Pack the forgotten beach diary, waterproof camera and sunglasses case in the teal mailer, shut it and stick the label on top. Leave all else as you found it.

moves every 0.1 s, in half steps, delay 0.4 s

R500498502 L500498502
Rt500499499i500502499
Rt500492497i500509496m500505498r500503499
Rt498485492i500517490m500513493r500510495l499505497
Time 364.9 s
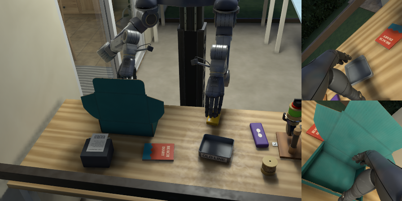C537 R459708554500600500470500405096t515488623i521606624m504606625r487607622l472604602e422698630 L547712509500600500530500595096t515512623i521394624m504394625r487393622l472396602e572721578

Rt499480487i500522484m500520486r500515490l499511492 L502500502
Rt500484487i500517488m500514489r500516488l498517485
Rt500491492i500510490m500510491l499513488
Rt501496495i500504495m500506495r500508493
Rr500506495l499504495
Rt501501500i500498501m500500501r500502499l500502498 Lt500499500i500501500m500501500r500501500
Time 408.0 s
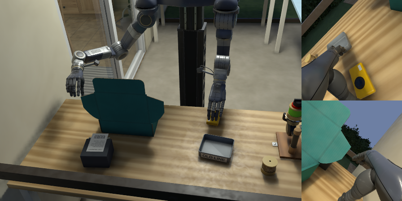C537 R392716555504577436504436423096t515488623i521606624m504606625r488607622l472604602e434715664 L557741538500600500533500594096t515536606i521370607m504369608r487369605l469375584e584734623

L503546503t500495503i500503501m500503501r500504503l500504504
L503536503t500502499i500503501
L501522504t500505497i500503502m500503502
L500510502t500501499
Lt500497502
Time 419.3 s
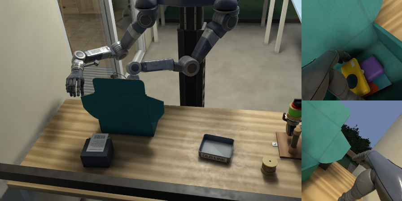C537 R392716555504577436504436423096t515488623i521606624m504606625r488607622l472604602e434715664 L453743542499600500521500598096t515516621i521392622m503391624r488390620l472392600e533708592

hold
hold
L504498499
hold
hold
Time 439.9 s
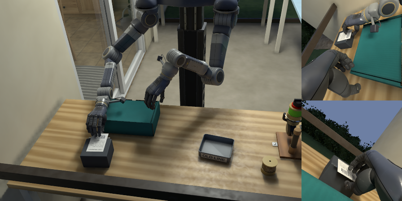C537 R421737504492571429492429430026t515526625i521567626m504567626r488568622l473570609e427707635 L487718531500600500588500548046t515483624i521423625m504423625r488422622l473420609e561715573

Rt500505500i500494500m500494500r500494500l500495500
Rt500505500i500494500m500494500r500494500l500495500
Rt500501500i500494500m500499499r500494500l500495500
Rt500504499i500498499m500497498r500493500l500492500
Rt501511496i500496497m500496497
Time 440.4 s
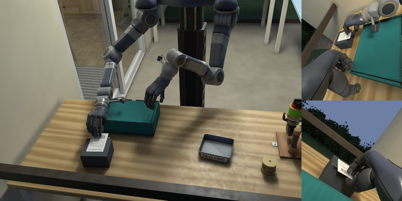C537 R421737504492570429492429430009t515534625i521558626m504557626r487558622l472561609e427707635 L487718530500600500588500548046t515483624i521423625m504423625r488422622l473420609e561715573

Rt502517494i500493496m500495498r500497499
Rt502519493i499492497m500495498r501496498
Rt502516495r501494497
R502504508t502513495m500494497
R503502516
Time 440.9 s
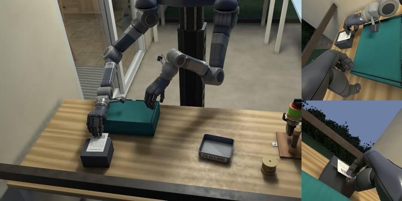C537 R421736504492570429492429430004t515536624i521553624m504555625r487552623l472552609e427707635 L487717531500600500588500548046t515483624i521423625m504423625r488422622l473420609e561715573

R503498522i500491496m500493497
R504494530
R504486536502500500500t501510496 L503496505
R504478536t502514495i500493497m501497499r501496498
R504472528498500500500
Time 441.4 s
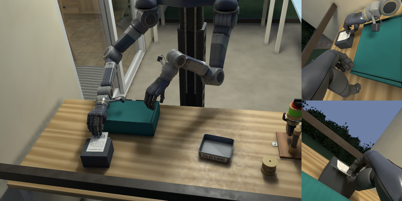C537 R421735505492570429492428431000t515540623i520554625m504556625r487553623l472552609e428708637 L487718530500600500588500548046t515483624i521423625m504423625r488422622l473420609e561715573

R503462524494500501500
R506454525490500500500t501511496i499492497m500496498l500499500
R505444530484500501500
R505442532482500502500
R506446527484500501500
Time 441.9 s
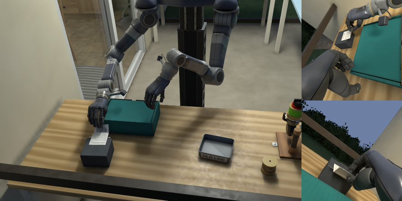C537 R421729513492569428493427432000t516543622i521553625m505554625r488548620l472552609e429712646 L487718530500600500588500548046t515483624i521423625m504423625r488422622l473420609e561715573

R504460520486500501500
R503474514490500500500
R504486507
R503494503
hold
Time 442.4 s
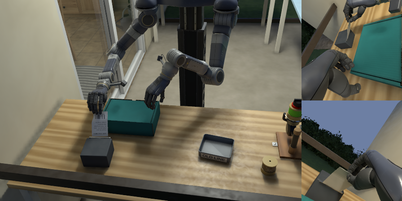C537 R422715520491557419493418443000t515543622i521554625m504554625r488548620l472551609e430713654 L487717530500600500588500548046t515483624i521423625m504423625r488422622l473420609e561714573

hold
hold
R510496510500502500500
R519490520500506500500
R534482535502510500500
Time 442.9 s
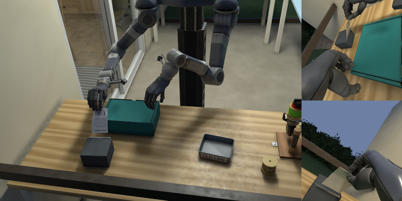C537 R422713521491556418493417444000t515543622i521554625m504554625r488548620l472551609e430713655 L487717530500600500588500548046t515483624i521423625m504423625r488422622l473420609e561714573

R544478550504516499500
R547480557503516497500
R549488555502514498500
R544494542502508500500
R537502529
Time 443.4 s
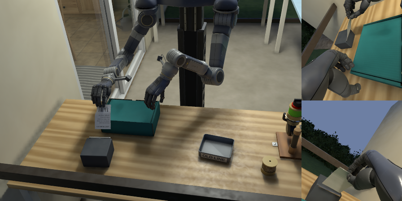C537 R429710528485557419488418444000t515543622i521554625m504554625r488548620l472551609e452727656 L487718530500600500588500548046t515483624i521423625m504423625r488422622l473420609e561714573

R534506523e614506479
R540502524498496500500e654494454
R553506527498492502500e650478463
R552514532497492505500e614472489 L495500503
R546524533497494505500e585472512 L481502506
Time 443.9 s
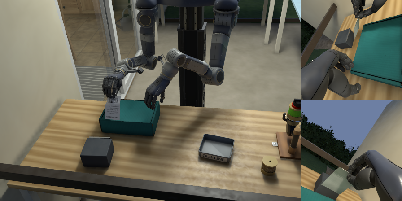C537 R439709539480559422483419444000t515543622i521554625m504554625r488548620l472551609e485734655 L487718530500600500588500548046t515483624i521423625m504423625r488422622l473420609e561714573

R532534532497496503500e562476519 L459504509
R516542527494498501500e543480519 L437508510
R506548525492500502500e534482513 L417510512
R504548526492500502500 L405510515
R504542526494500501500 L409514516
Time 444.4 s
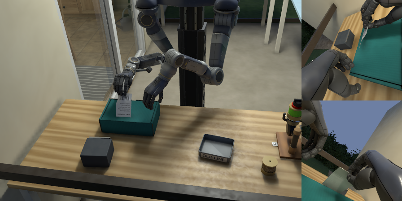C537 R451714547483556419488417446000t515543622i521554625m504554625r488548620l472551609e515727653 L482718531500600500588500548046t515483624i521423625m504423625r488422622l473420609e559713573

R505538523496500501500 L421520515
R504534518 L436526516
R503526512 L448532516
R502514508 L464536512
R501506504 L479534509
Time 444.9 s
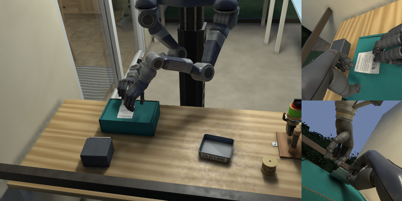C537 R453726553483550415489413451000t515543622i521554625m504554625r488548620l472551609e523723654 L459722534500600500588499548046t515483624i521423625m504423625r488422622l473420609e546705573

L491528506
Rt501509497i499491497m500495498 L497524503
Rt500505498i500496498m500498499 L500516502
R500494502t500501499i500501500m500501500r500499499
R500490502t500500499i500503500m500503500r500500499l500502500
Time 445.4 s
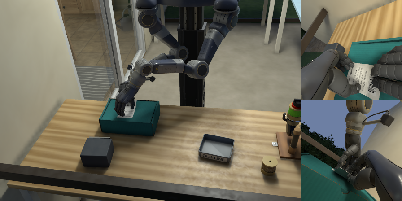C537 R453730555483550415489413451000t516543623i521554625m504554625r488549621l472551609e524722654 L450731537500600500588500548046t515483624i521423625m504423625r488422622l473420609e541704575

R500488502t500499499i500504500m500504500r500502499l500504500 Li500499500
R501488504t500499499i500505500m500505500r500503500l500505500 Lt500498500
R501490504t499497500i500506501m500506501r500509500l500509500 Lt500497500
R501492504t499496500i500505501m500505501r500509500
Rt499496500r500508500l500507500
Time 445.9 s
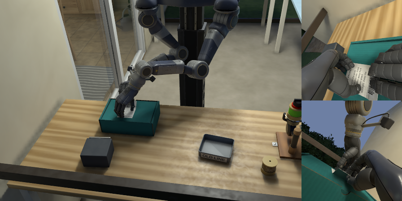C537 R453729554483550415489414451003t516538624i521555624m504556625r487551621l472553609e524722654 L449732537499600500588501548047t515485624i521423625m504423625r488422622l473420609e542705576

Rt499496500i500502500r500504501l500505500
Lt501497500m499499501
Li501498501
R500498510
R503496522t499500500i500502500m500502500r500502500l500502500
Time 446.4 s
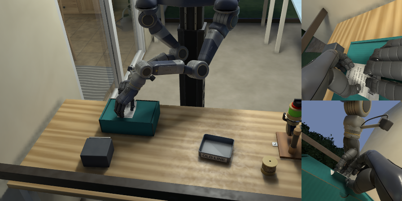C537 R453728555483550415489414451017t516530624i521561625m504562626r487562621l472563609e524722655 L449732537499600500588501548046t515484624i521423625m504423625r488422622l473420609e542705576

R492490539t498491499i500510500m500510500r500510500l500510500 Lm500498501
R474482557t499483498i500517500m500515499r500513500l500515500
R450472562t498483498m500514500r500511500l500514500 L504504501t499500500i499498500
R431462560t499492500r500508500 L504492501
R421452548t500501501 L503478503t499501500
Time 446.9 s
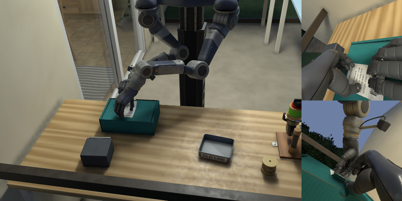C537 R452728558483550415489413451026t516525625i521565625m504565626r487566622l472568609e526721655 L449732537499600500588501548044t516482624i522423626m504423625r488422622l473420609e542705576

R418442537t501504501m500501500 L504468507t500502500i500501500
R421440530 L508476525m500501500
R426442525 L510488545m500501499
R441452519498500502500 L510504545
R462468514t500501500 L508516527
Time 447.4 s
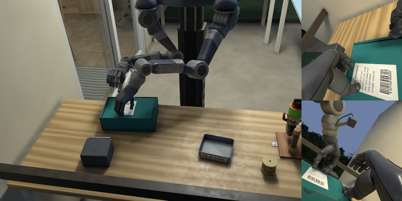C537 R434716572483550415489414451052t514512624i521579625m504579626r487579622l472582609e513728653 L450728538500600500588500548046t515483624i521421626m504421626r488422622l473420609e541704576

R481484508 L505524511
L503526503
L502522502
R502500502 L502512502
L502502502
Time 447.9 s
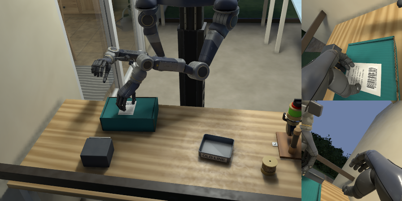C537 R419706577482550415490413451051t515514624i521579625m504579625r487579622l472582609e495733652 L451730546500600500588500548046t515484624i521422626m504423625r488422622l473420609e543709579

L502490502
L503476503
L504468507
L507476521
L508490537
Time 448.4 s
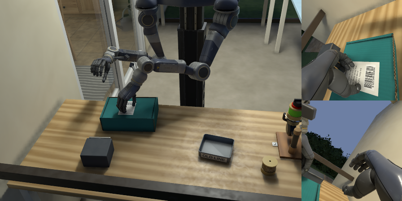C537 R419706577482550415490413451050t515514624i521579625m504579625r487579622l472582609e495733652 L451732546500600500588500548046t515484624i521422626m504423625r488422622l473420609e544709579

L508504537
L507516523
L505522511
L501526504e510506500
L500522502
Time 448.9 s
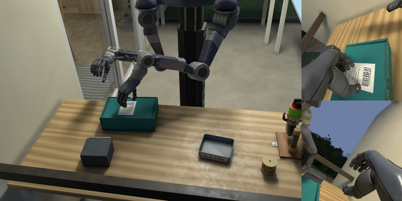C537 R419706577482550415490413451050t515514624i521579625m504579625r487579622l472582609e495733652 L453728552500600500588500548046t515484624i521422626m504422625r488422622l473420609e544710580

L502512500
L504502501
L502494502
L502474502
L502450502t500501500i500500499m500499500l500499500
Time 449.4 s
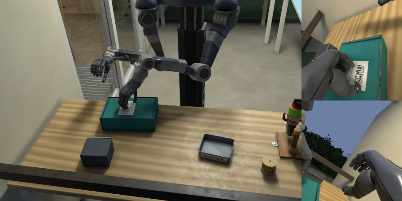C537 R419706577482550415490413451050t515514624i521579625m504579625r487579622l472582609e495733652 L453732553499600500588501548046t515484624i521423626m504423625r488422622l473420609e546712581

L509438502498496502500t500509500i500491499m500491500r500492500l500491500
L519434502497490505500i500491500
L537436502495482507500
L552438505494474510500
L559444507490470512500
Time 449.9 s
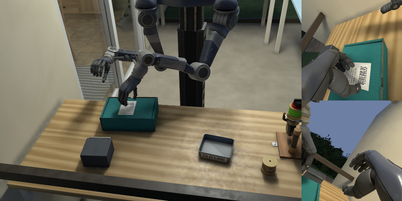C537 R419706577482550415490413451050t515514624i521579625m504579625r487579622l472582609e495733652 L453724554499600500587501549051t515486624i521420625m504420625r488420622l472417610e544710579

L561446507490468512500
L550454505492474508500
L533468503493482506500
L519484502497490503500
L509494502
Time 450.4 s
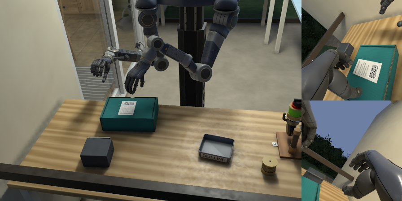C537 R419706577482550415490413451050t515514624i521579625m504579625r487579622l472582609e495733652 L466707554490599491572513568064t515492624i521414626m504414625r488414622l473411609e548713580

hold
hold
hold
hold
hold
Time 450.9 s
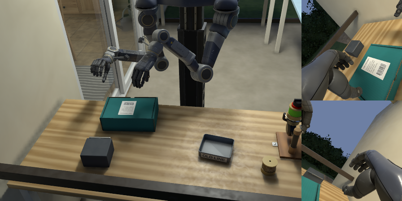C537 R419706577482550415490413451050t515514624i521579625m504579625r487579622l472582609e495733652 L471703554488598487566517573064t515492624i521414626m504414625r488414622l473411609e548713580

hold
hold
hold
hold
hold
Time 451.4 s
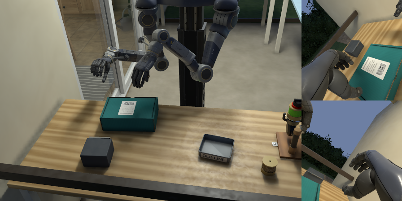C537 R419706577482550415490413451050t515514624i521579625m504579625r487579622l472582609e495733652 L471703554488599488566517573064t515492624i521414626m504414625r488414622l473411609e548713580

hold
hold
hold
hold
hold
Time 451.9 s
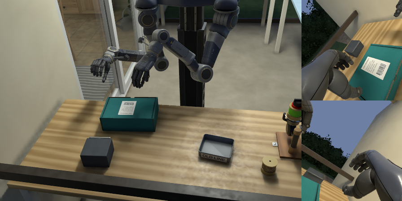C537 R419706577482550415490413451050t515514624i521579625m504579625r487579622l472582609e495733652 L471703554488599488566517573064t515492624i521414626m504414625r488414622l473411609e548713580

done
